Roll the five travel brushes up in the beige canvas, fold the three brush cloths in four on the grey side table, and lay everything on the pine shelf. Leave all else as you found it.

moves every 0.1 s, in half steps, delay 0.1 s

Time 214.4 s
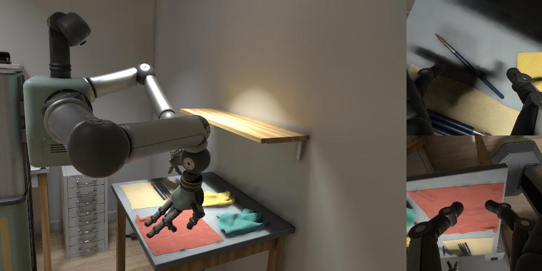C513 R491611444489597523409500459030t500475645i523603629m500523647r477598633e455535370 L490624578536587534574496433089t500557645i523401632m500451647r477400632e432510597

L498504503498488503500t500491500m500511488
L499504502498488503500t500491497m500510487
L499504502498488503500t500492495m500510491
L497504501498488503500t500492492m500510495
L499504502496488502500t500491489m500510498
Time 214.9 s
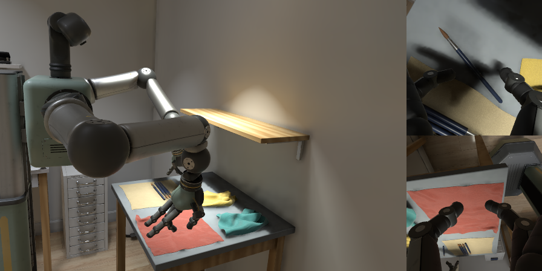C513 R491611444489597523409500459030t500475645i523603629m500523647r477598633e455535370 L490625579529589536582497442059t500545643i523401632m500469632r477400632e434514597

L498504503496488502500t500490488m500505500
L498504503498488503500t500490491m500505500
L499504502497488505500t500492495
L499504502498488503500t500493498
L499504502498488503500t500494500
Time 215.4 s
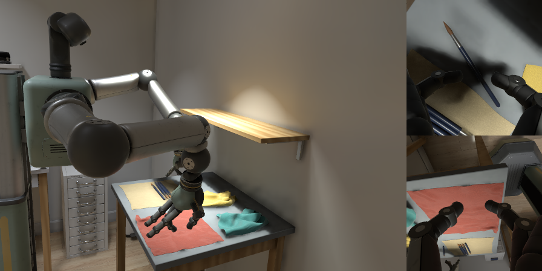C513 R491611444489597523409500459030t500475645i523603629m500523647r477598633e455535370 L490627579521591536588498452035t500531629i523401632m500478631r477400632e435516596

L499504502498488503500t500494500
L498504503496488502500m500503499r500498498
L498504503496488502500t500499500m500500501r500497497
L498504503498488503500m500501500
L499504502498488503500t500499500i500496496m500499500r500497498
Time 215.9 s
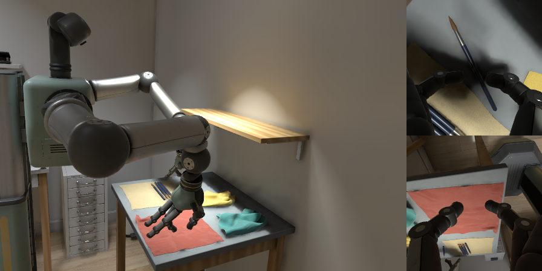C513 R491611444489597523409500459030t500475645i523603629m500523647r477598633e455535370 L490628580514592535593500463026t500524629i523401632m500480630r477401632e436518595

L499504502498488503500
L499504502498488503500i500497497m500499500r500496496
L498504503496488502500r500498498
L498504503496488502500t500499500i500498498
L498504503498488503500e508506488
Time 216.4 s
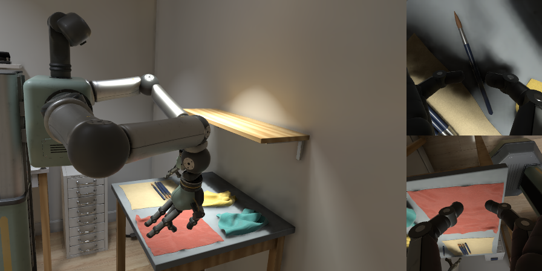C513 R491611444489597523409500459030t500475645i523603629m500523647r477598633e455535370 L490630580507594534596502473026t500524629i523401632m500479630r477398629e438521593

L499502502498490503500
L499502502498492503500
L496502502499492502500i500497498
L497500501
Li500496496
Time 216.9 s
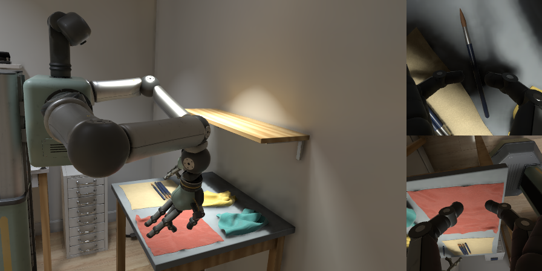C513 R491611444489597523409500459030t500475645i523603629m500523647r477598633e455534370 L490631580501594533598505482026t500523629i523402633m500479631r477397629e439522592

Li500497497
hold
hold
L497500501
L498506503
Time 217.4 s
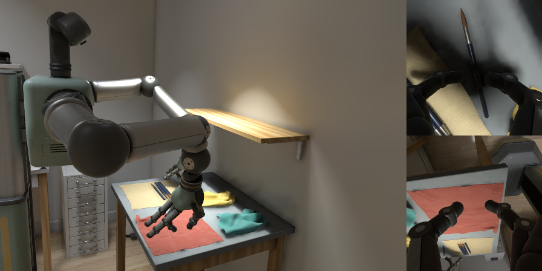C513 R491611444489597523409500459030t500475645i523603629m500523647r477598633e455534370 L490631580501594533598505483026t500523629i523398629m500479631r477397629e439522591

L498510503500498500500
L497510501
L497508501498498499500
L497508501498498499500
L497508501500498500500
